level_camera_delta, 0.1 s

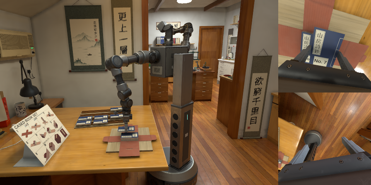R 355 127 2367, 0 100 0, 72 0 69, 110. L -112 628 1334, -4 100 0, -4 0 100, 84. Base. Camera 706, 0 25 97, 100 2 0

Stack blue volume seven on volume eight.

R500500500 L522508464500500500497 B500500500
